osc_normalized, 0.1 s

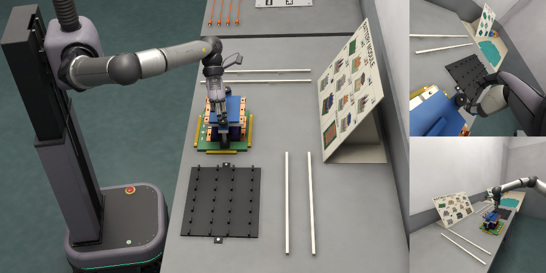R 501 -292 158, 0 0 -100, -5 -100 0, 35, tips 13 16 104, 20 64 105, 5 63 105, -8 34 55. Base. Camera 451 -1626 1263, -1 74 -67, 99 -8 -9

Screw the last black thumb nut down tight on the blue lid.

[-0.002, 0.002, 0.005, 0.001, -0.001, 0.114, 0.27, 0.000, 0.000, 0.000, 0.000, 0.000, 0.000, 0.000, 0.000, 0.000, 0.000, 0.000, 0.000, 0.000, 0.000, 0.000]
